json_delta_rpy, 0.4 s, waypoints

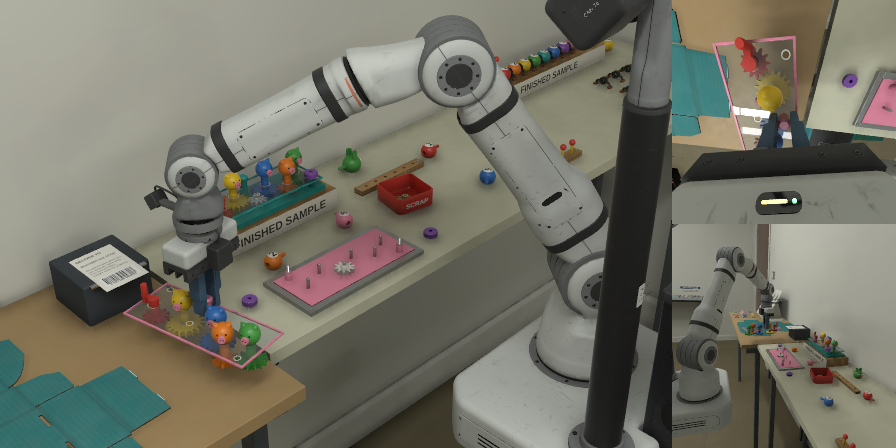R 417 461 94, 0 0 -100, 22 -97 0, 17. Camera -601 1118 945, 64 -57 -52, -68 -73 -3

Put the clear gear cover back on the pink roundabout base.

{"arm": {"position": {"x": 7.9, "y": -48.3, "z": 44.2}, "rotation": {"roll": 0.1, "pitch": -0.1, "yaw": 17.4}, "grip": 0.00}}
